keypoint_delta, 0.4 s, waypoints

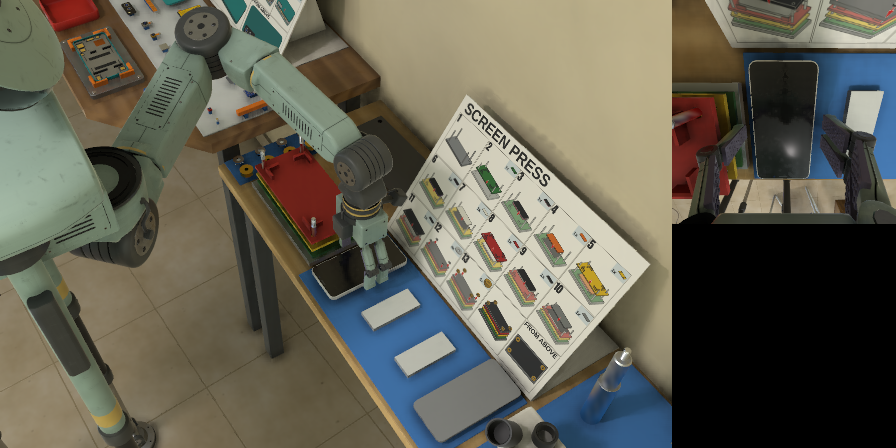R 36 1066 803, 0 100 0, 51 0 -86, 91. Camera 1099, -1 77 64, 100 1 0

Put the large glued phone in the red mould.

R500510500500500500500500500
